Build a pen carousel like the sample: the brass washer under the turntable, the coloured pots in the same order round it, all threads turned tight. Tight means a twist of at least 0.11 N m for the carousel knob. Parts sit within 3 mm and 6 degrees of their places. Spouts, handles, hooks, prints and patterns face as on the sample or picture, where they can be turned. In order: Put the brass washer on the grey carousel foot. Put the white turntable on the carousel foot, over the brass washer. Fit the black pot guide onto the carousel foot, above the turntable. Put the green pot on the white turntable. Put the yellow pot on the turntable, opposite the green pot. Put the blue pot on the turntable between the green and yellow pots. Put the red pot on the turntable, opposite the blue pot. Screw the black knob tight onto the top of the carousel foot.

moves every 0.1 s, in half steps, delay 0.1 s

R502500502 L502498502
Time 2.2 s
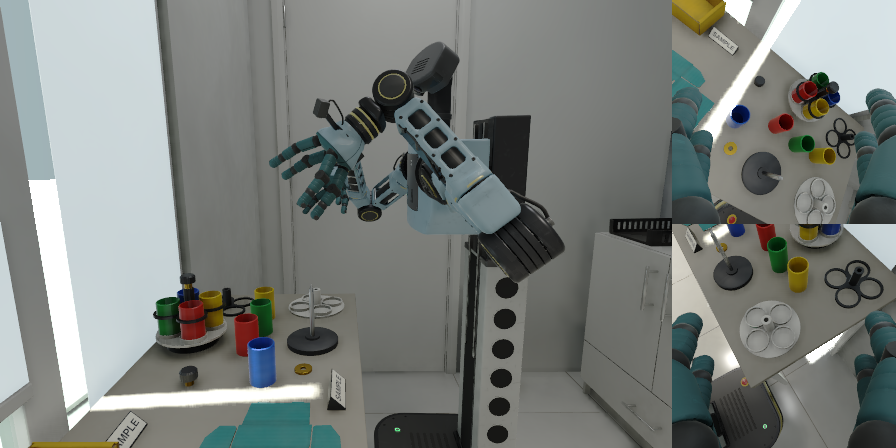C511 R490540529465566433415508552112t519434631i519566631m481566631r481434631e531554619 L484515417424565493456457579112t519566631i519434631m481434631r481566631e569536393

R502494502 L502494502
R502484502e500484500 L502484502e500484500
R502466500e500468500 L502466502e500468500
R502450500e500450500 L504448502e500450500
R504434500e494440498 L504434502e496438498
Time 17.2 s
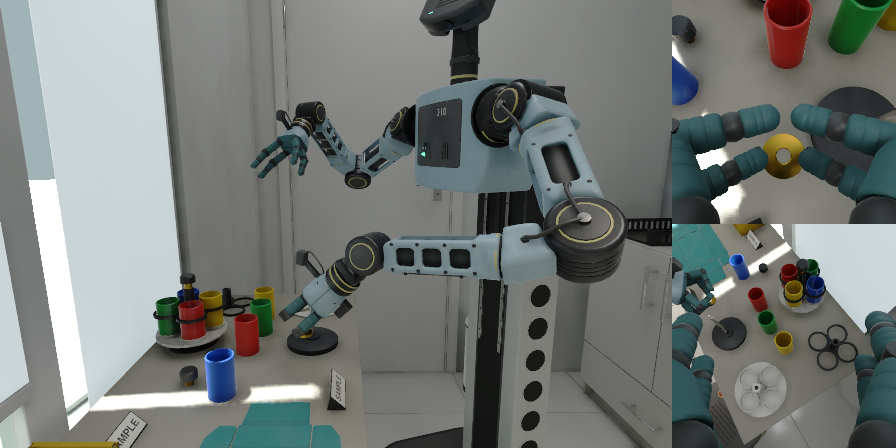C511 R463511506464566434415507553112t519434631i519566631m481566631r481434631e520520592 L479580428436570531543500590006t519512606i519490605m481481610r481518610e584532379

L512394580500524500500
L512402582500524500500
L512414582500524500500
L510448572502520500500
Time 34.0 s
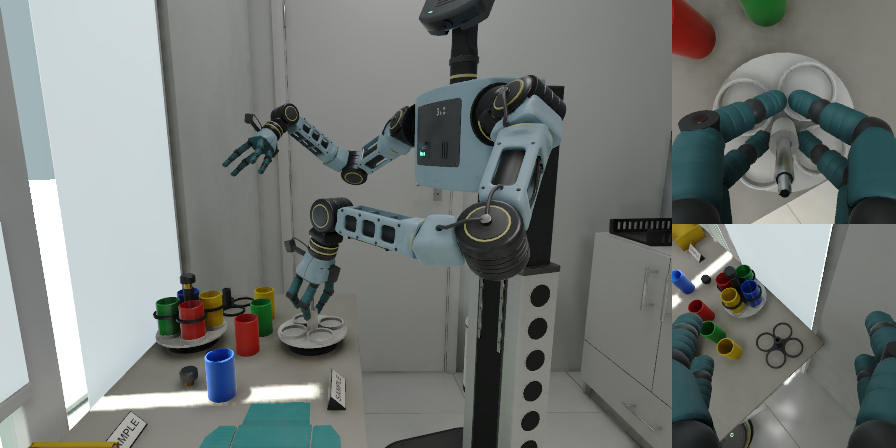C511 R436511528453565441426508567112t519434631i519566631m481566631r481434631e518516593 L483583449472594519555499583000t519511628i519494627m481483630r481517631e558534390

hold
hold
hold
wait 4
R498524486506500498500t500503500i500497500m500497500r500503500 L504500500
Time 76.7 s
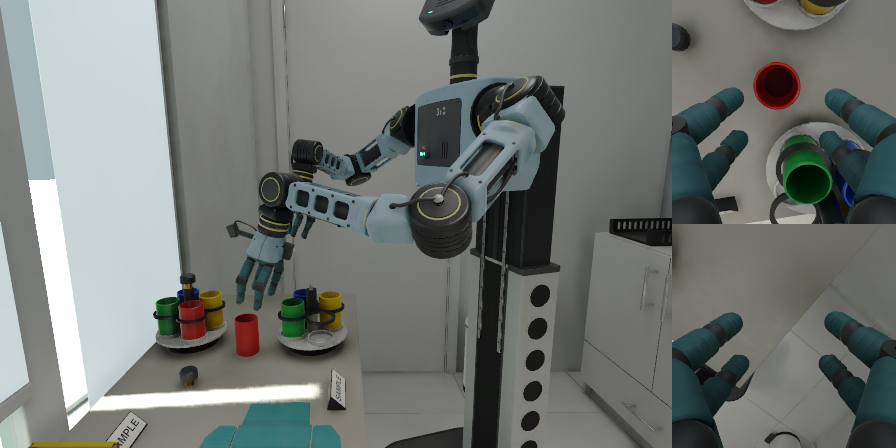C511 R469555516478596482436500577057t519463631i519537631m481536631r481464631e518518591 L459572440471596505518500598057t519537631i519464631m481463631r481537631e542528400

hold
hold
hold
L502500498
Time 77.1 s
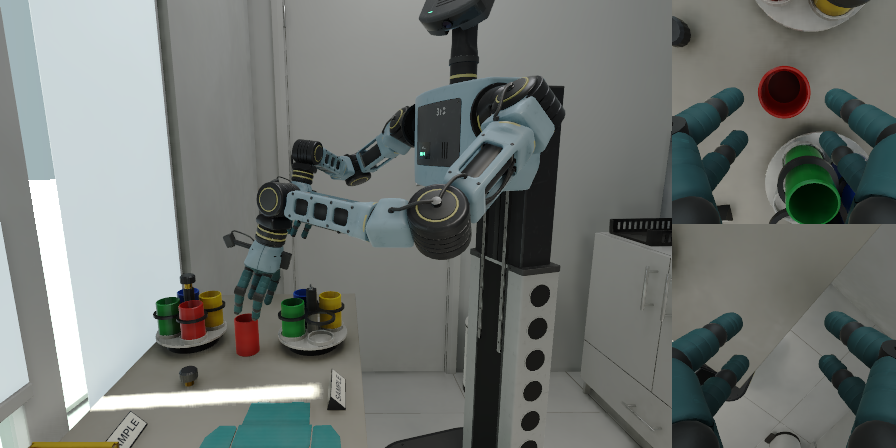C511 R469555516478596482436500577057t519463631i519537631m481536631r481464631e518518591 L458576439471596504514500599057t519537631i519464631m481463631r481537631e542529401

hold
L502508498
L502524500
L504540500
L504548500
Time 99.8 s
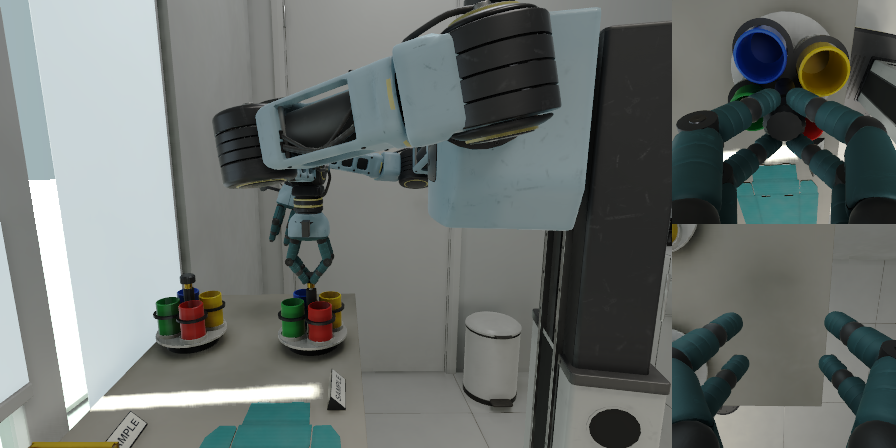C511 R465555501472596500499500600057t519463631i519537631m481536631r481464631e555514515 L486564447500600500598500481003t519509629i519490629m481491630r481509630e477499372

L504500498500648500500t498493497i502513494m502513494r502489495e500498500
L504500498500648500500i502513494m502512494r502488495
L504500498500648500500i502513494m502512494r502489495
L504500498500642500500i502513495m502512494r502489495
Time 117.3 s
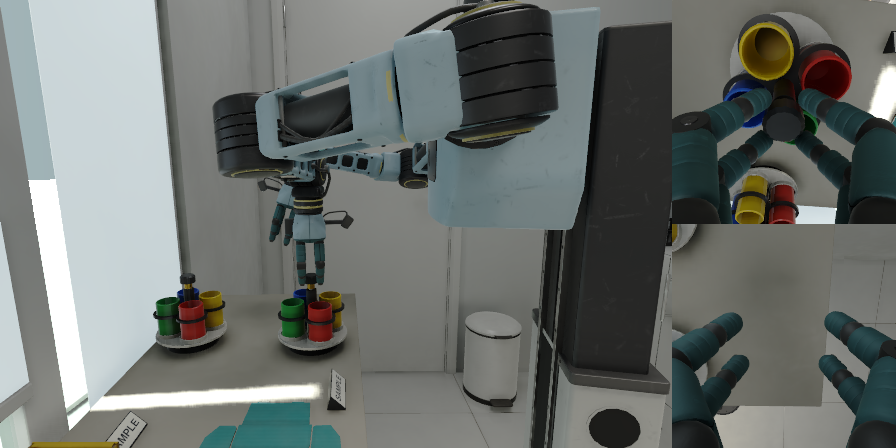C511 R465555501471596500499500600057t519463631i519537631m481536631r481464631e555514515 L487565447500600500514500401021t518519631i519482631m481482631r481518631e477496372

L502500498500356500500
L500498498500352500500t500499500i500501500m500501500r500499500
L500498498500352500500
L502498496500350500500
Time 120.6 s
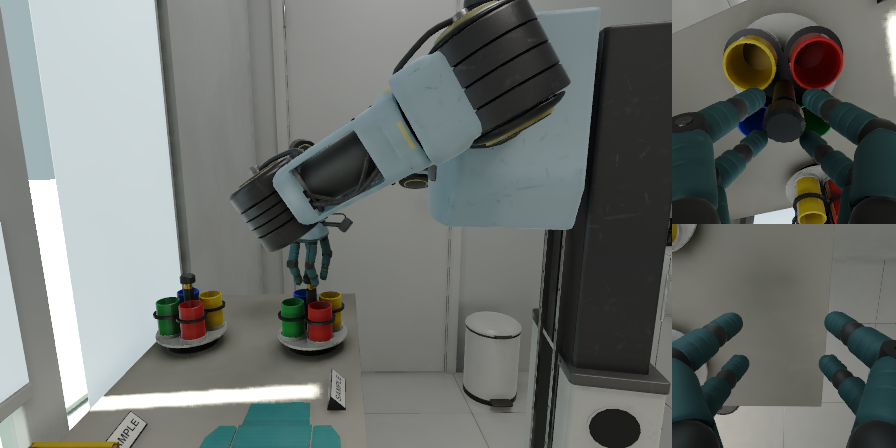C511 R465555501471596500499500600057t519463631i519537631m481536631r481464631e555514515 L487565447500600500464500407025t518521631i519479631m481479631r481521631e484517371

L500498498500506500500t500495500i500505500m500505500r500496500
L500498498500508500500t500495500i500505500m500505500r500496500
L502498498500512500500t500495500i500505500m500505500r500496500
L502498498500522502500t500495500i500505500m500505500r500496500
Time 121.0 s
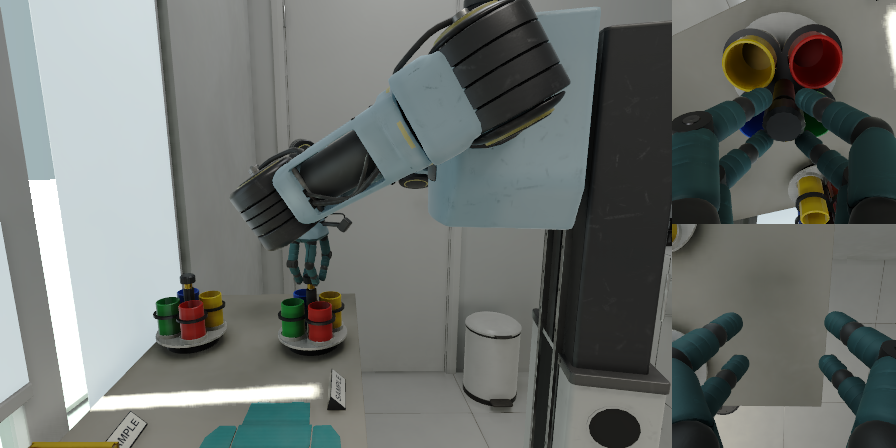C511 R465555501472596500499500600057t519463631i519537631m481536631r481464631e555514515 L487565447500600500462500408014t518515631i519485631m481484631r481516631e484516371

L502500498502558500500t500499500i500504500m500504500r500496500
L502500496502598500500t500498499i500503499m500503499r500498499
L502500496500628500500t500494497i500508496m500508496r500492497
L502500496500642500500t500490495i500514493m500514493r500487494
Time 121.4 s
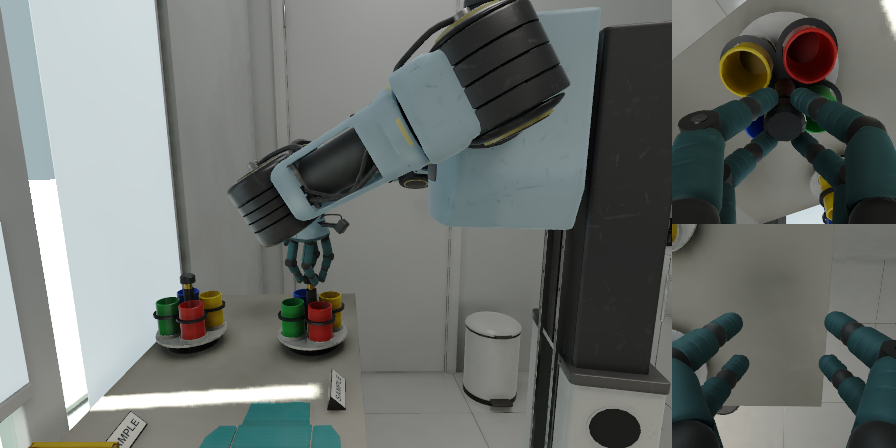C511 R465555501471596500499500600057t519463631i519537631m481536631r481464631e555514515 L487565447500600500439500421008t519512631i519488631m481488631r481514631e483515371

L502498496500648500500t500489496i500515493m500515493r500485494
L502498496500650500500t500491496r500486494
L502496496500650500500
L502496498500650500500e494482504
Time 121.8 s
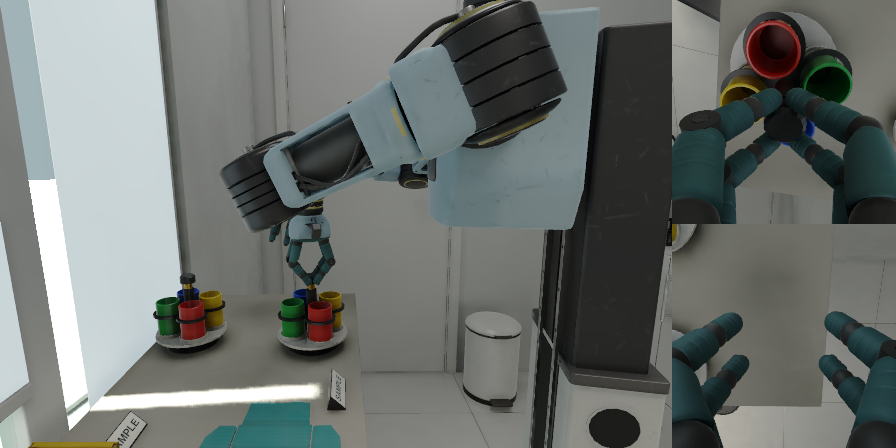C511 R464555501472596500499500600057t519463631i519537631m481536631r481464631e555514515 L487565447500600500401500489001t519508630i519491630m481490630r481511630e480511370

L502496498500650500500
L502498498502650500500
L502498498502650500500
L502498498500650500500
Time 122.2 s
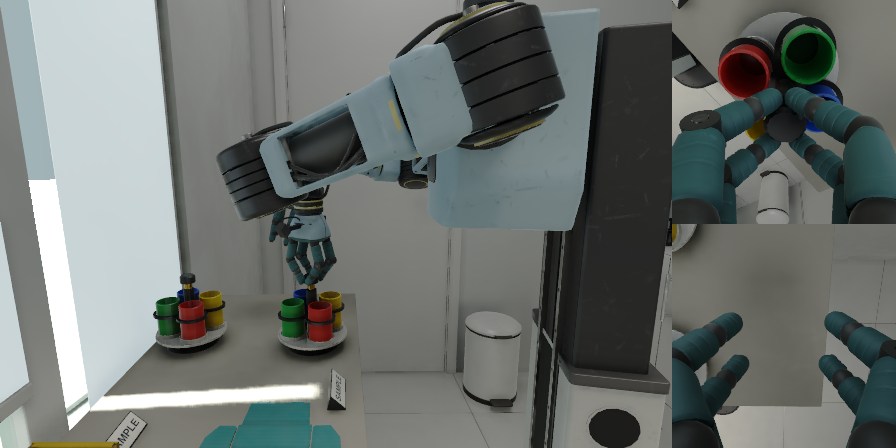C511 R464555501472596500499500600057t519463631i519537631m481536631r481464631e555514515 L487565447500600500425500566001t520508629i519491630m481490630r481511630e479508371

L502496498500650500500
L502496498500650500500
L502498498502650500500
L502498498502650500500
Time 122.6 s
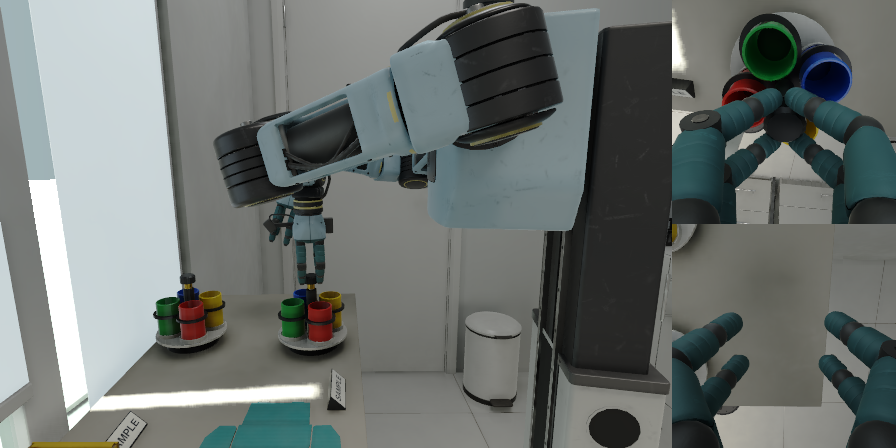C511 R464555501472596500499500600057t519463631i519537631m481536631r481464631e555514515 L486565447500600500498500600001t520508629i519491630m481490630r481511630e478504371

L504498498502650500500
L504498498500650500500
L504496498500650500500
L504498498500648500500
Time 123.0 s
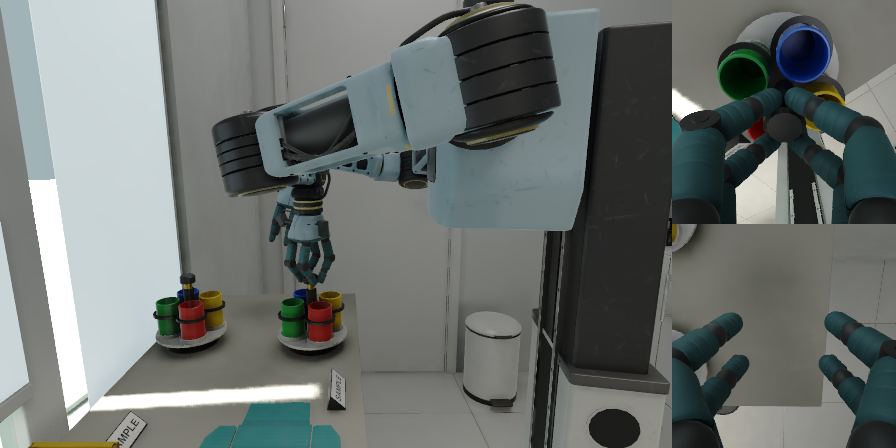C511 R464555501472596500499500600057t519463631i519537631m481536631r481464631e555514515 L486565447500600500573500569001t520508629i519491630m481490630r481511630e478501371

L504498496500648500500
L504498496500650500500
L504498496500650500500
L504498496500650500500
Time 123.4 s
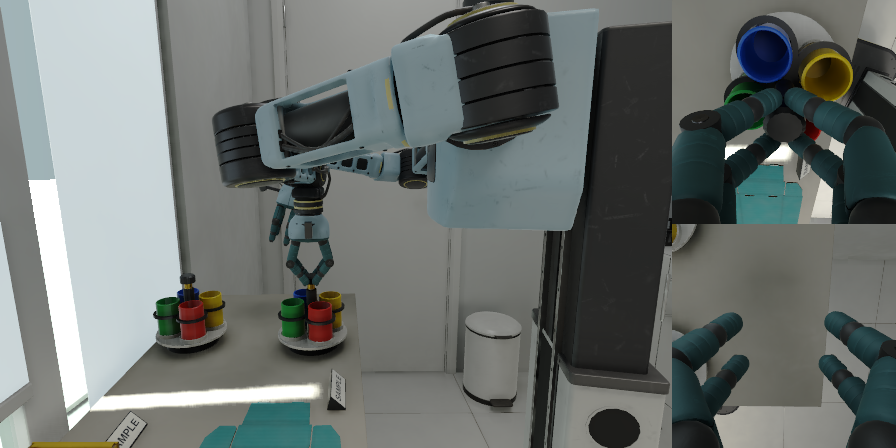C511 R464555501472596500499500600057t519463631i519537631m481536631r481464631e555514515 L486565447500600500600500493001t520508629i519491630m481490630r481511630e477499372

L502498496500650500500
L502498496500650498500
L502498496500650500500
L502498496500642500500e502502504
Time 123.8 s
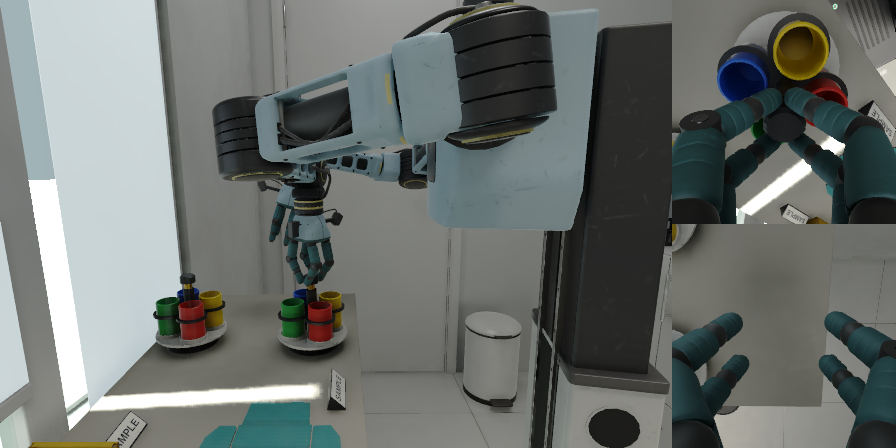C511 R464555501472596500499500600057t519463631i519537631m481536631r481464631e555514515 L487565447500600500562500422001t520508629i519491630m481490630r481511630e477497372

L502498496500604500500
hold
L502498496500524500500
hold
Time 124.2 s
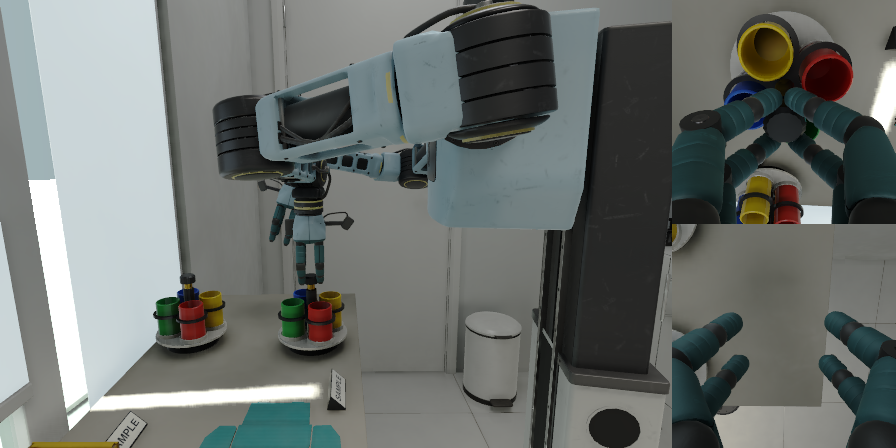C511 R464555501472596500499500600057t519463631i519537631m481536631r481464631e555514515 L487565447500600500503500400001t520508629i519491630m481490630r481511630e477497372

hold
hold
L502496496500496500500t499495498i500511495m500511495r500489495
L502496496500492500500t499502500i500502498m500502498r500497498
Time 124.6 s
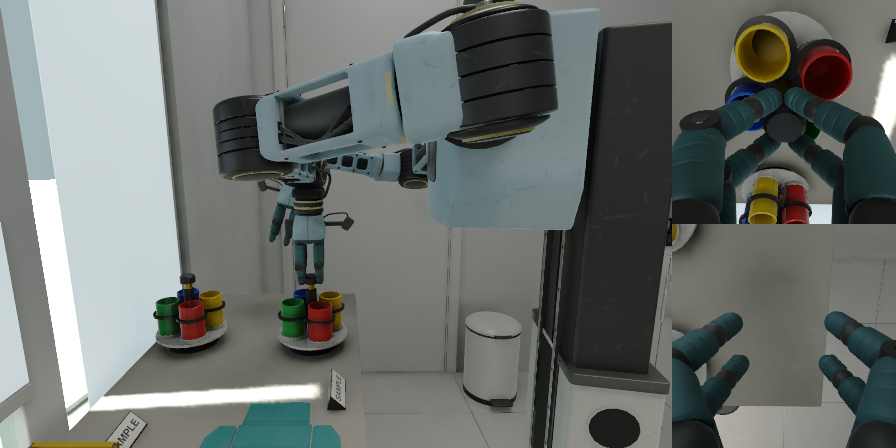C511 R464555501472596500499500600057t519463631i519537631m481536631r481464631e555514515 L487565447500600500500500400001t520508629i519491630m481490630r481511630e477497372

L502496496500486500500t499510502i500492501m500493501r500506501
L502496496500476500500t499512501i500489501m500490501r500509501
L502496496500442500500t499512501i500488501m500489501r500510501
L502498498500408500500t500506501m500491501r500508501
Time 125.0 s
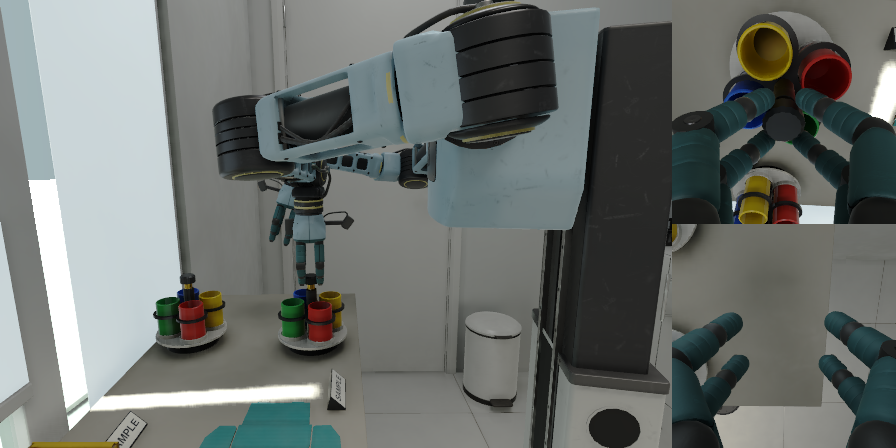C511 R464555501472596500499500600057t519463631i519537631m481536631r481464631e555514515 L487565447500600500509500400018t519518631i519484631m481484631r481516631e477497372

L502500498500380500500t500502500i500497500m500497500r500503500
L500500498500368500500t500499500
L500498498500362500500i500501500m500501500
L500498498502362500500m500501500
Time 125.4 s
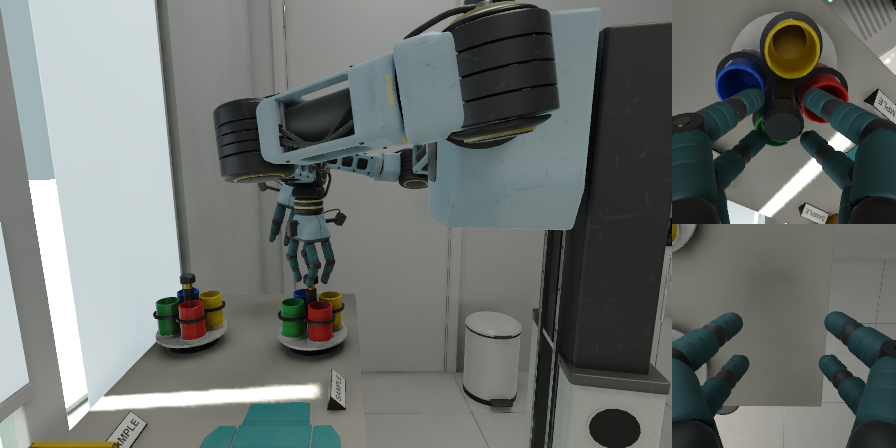C511 R465555501472596500499500600057t519463631i519537631m481536631r481464631e555514515 L487565447500600500567500426026t518521631i519479631m481478631r481521631e477498372

L502498498500362500500
L502500496500362500500
L502500496500360500500
L502500496500360502500
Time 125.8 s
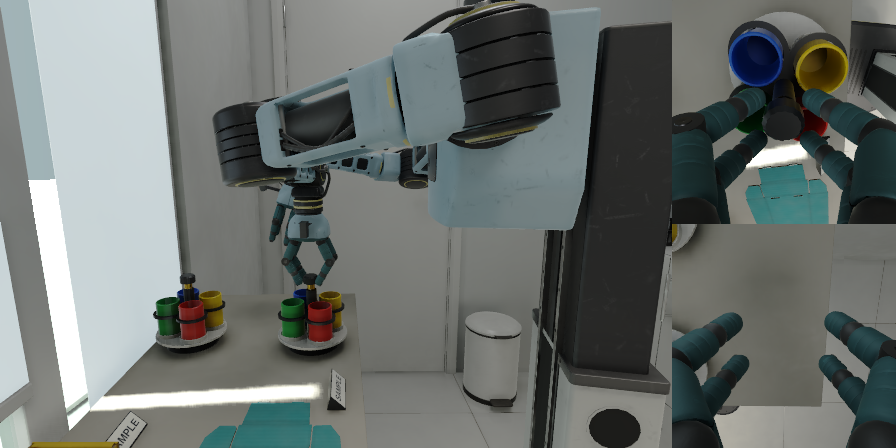C511 R465555501471596500499500600057t519463631i519537631m481536631r481464631e555514515 L487565447500600500600500493025t518521631i519479631m481479631r481521631e477499372

L502498498500362502500e504516498
L502498498500362500500
L502498498500362500500
L502500496500360500500
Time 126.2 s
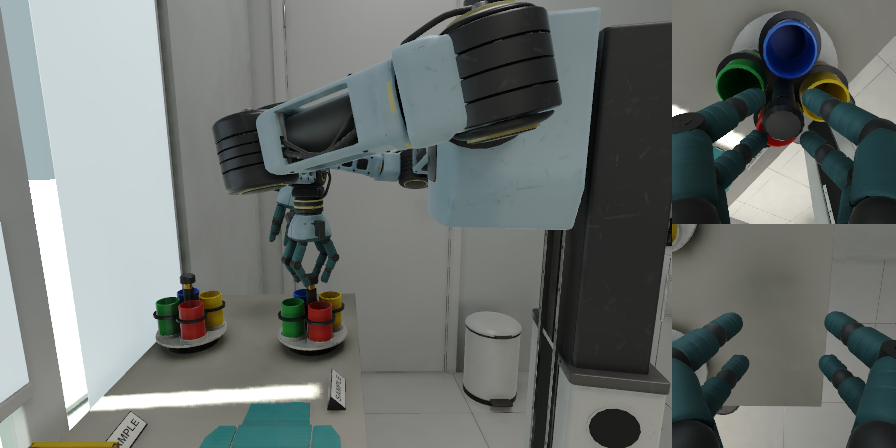C511 R465555501471596500499500600057t519463631i519537631m481536631r481464631e555514515 L487565447500600500576500565025t518520631i519479631m481479631r481521631e478501371

L502498498500360500500
L502500498500362500500
L502498498500362500500
L502498498500362500500
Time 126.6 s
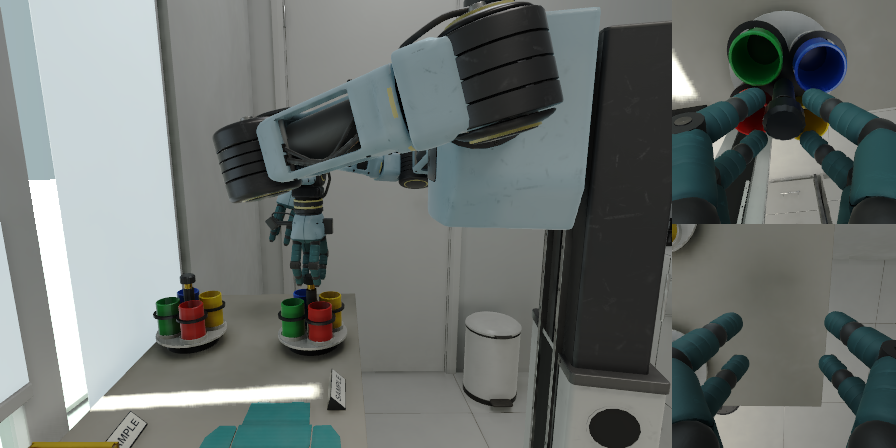C511 R465555501472596500499500600057t519463631i519537631m481536631r481464631e555514515 L487565447500600500509500600025t518520631i519479631m481479631r481521631e478503371

L502498498500360500500e508524500
L502500498500360500500
L500500496500362500500
L502500496498368500500
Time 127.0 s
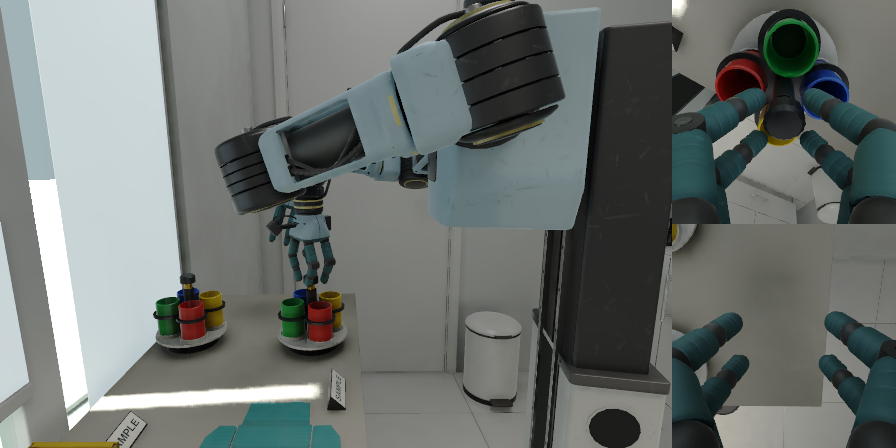C511 R465555501472596500499500600057t519463631i519537631m481536631r481464631e555514515 L487565447500600500437500578025t518520631i519479631m481479631r481521631e479506371

L502498496498404500500
L502498498
hold
hold
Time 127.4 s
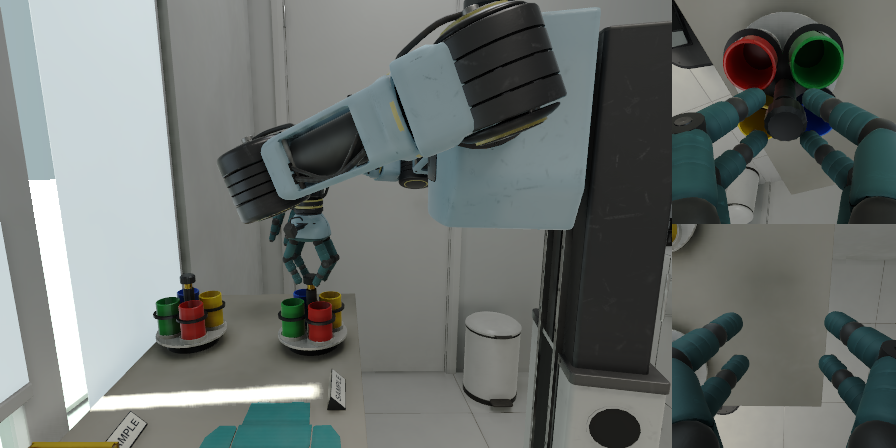C511 R465555501471596500499500600057t519463631i519537631m481536631r481464631e555514515 L487565447500600500407500538025t518520631i519479631m481479631r481521631e480509371

hold
hold
Lt500495500i500504500m500505500r500496500
L502500496502504502500
L502500496502506502500t500495500i500504500m500505500r500496500
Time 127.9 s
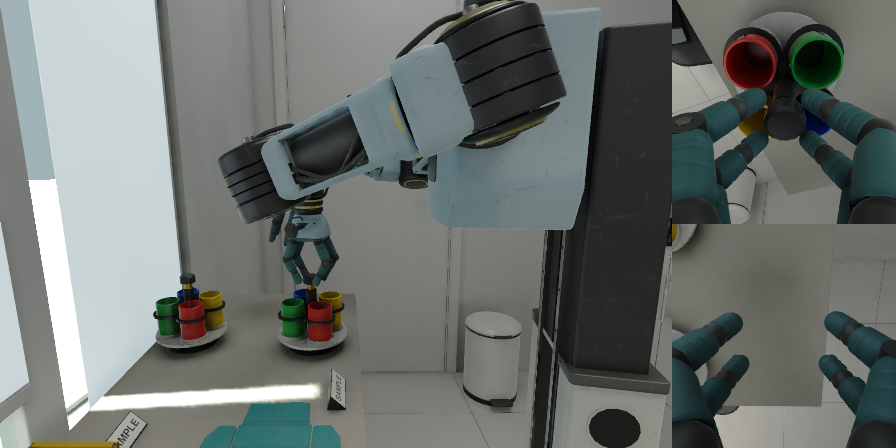C511 R465555501472596500499500600057t519463631i519537631m481536631r481464631e555514515 L487565447500600500407500537021t518518631i519481631m481481631r481519631e480509371

L502500498500508500500t500495500i500504500m500505500r500496500
L502498498500512500500t500495500i500504500m500505500r500496500
L502498498500522500500t500495500i500504500m500505500r500496500
L502498498500556500500t500501500i500504500m500504500r500496500
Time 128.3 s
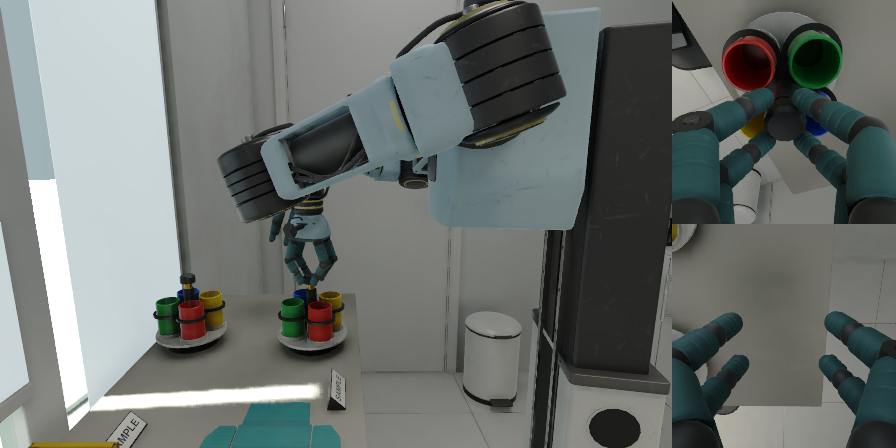C511 R464555501472596500499500600057t519463631i519537631m481536631r481464631e555514515 L487565447500600500409500541012t518513631i519485631m481487631r481515631e480509371

L502500498500594500500i500504500r500495500
L502500498500622500500t500495498i500505498m500506498r500495498
L502500498500636500500t500490496i500510495m500511494r500489495
L500498498500640500500t500487495i500514493m500516492r500485493
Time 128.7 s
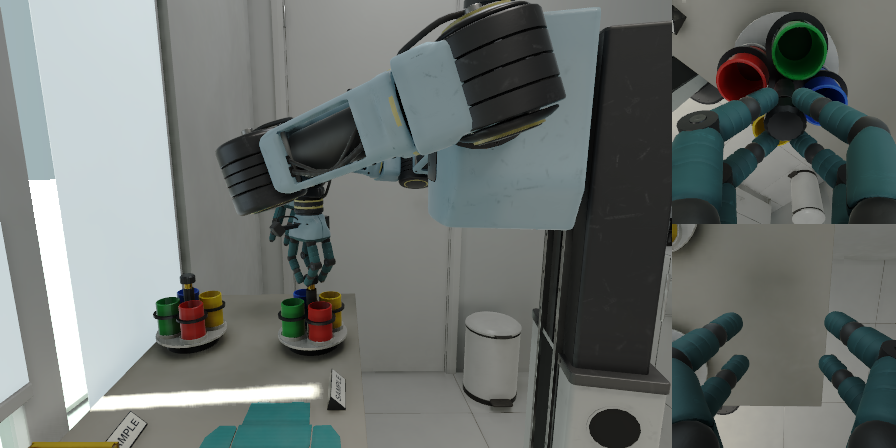C511 R465555501471596500499500600057t519463631i519537631m481536631r481464631e555514515 L487565447500600500440500580008t519512631i519488631m481489631r481512631e479507371

L502498498500642500500m500514493
L502498496502642500500t499491496r500488494
L502498496502642500500
L502498496500642500500
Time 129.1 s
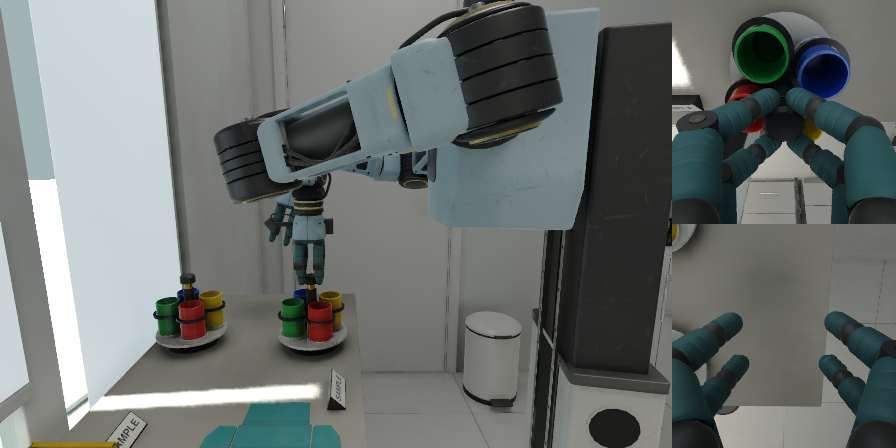C511 R464555501472596500499500600057t519463631i519537631m481536631r481464631e555514515 L487565447500600500514500599004t519509630i519489630m481491630r481510630e478503371

L502498498500638500500
L502498498500614500500
L502498498500586500500
L502498498500564500500
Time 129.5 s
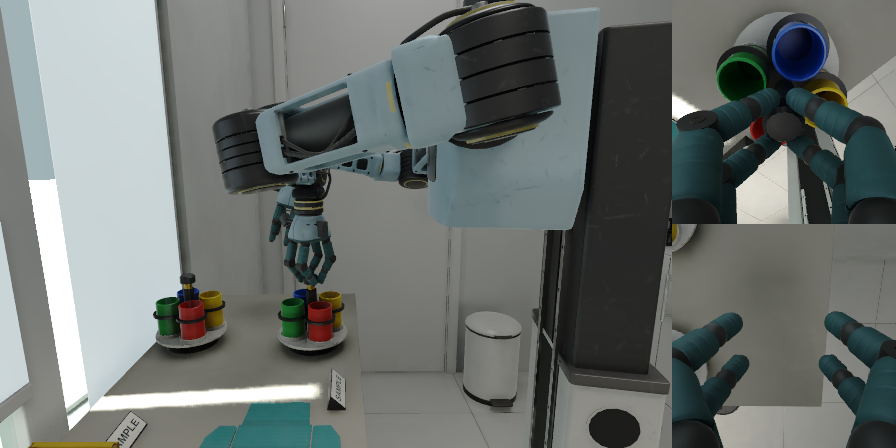C511 R464555501472596500499500600057t519463631i519537631m481536631r481464631e555514515 L487565447500600500576500565003t519509630i519489630m481491630r481510630e478501371

L502498498500554500500t499494497i500510495m500511495r500491496
L502498498500550500500t499495498i500508497m500508496r500493497
L502498498500548498500
L502498498500548498500
